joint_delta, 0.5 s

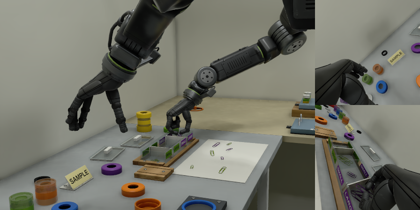R joints 23 49 -56 88 69 -30 -11, 464 -202 27, -7 17 -98, 82 58 4, 0, tips 15 29 90, 15 47 92, 6 37 57, -8 35 50, -18 34 46. L joints 60 78 -90 125 30 -51 70, 439 300 182, 0 0 -100, -100 0 0, 81, tips 13 10 103, 18 -89 104, 3 -90 105, -11 -90 102, -24 -88 86. Torso joints 857. Camera 16 1004 385, 39 -90 -20, -92 -39 -3

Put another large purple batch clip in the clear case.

R425527544619314484709504t500498500i499504500m500500501r500500501l501500500 L500501500501499500500500
